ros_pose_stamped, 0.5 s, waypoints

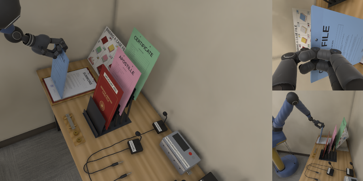R 655 -664 276, 43 -68 -60, -31 51 -80, 0, tips 0 -12 163, 15 -26 117, -15 -27 117. Base. Camera -248 -946 1014, 67 -13 -73, -1 -98 18
pose: {position: {x: 0.6552, y: -0.6641, z: 0.2762}, orientation: {x: -0.245, y: 0.859, z: -0.431, w: 0.125}}
gripper: {position: 0.0000}
thumb: {thumb_x: 0.0000, thumb_y: -0.0124, thumb_z: 0.1630}
index: {index_x: 0.0152, index_y: -0.0265, index_z: 0.1173}
middle: {middle_x: -0.0152, middle_y: -0.0269, middle_z: 0.1169}
base: {forward: 0.0000, left: 0.0000, turn_left: 0.000}

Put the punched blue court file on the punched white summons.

pose: {position: {x: 0.7020, y: -0.7383, z: 0.2279}, orientation: {x: -0.261, y: 0.915, z: -0.295, w: 0.089}}
thumb: {thumb_x: 0.0000, thumb_y: -0.0042, thumb_z: 0.1578}
index: {index_x: 0.0152, index_y: -0.0267, index_z: 0.1183}
middle: {middle_x: -0.0152, middle_y: -0.0264, middle_z: 0.1183}
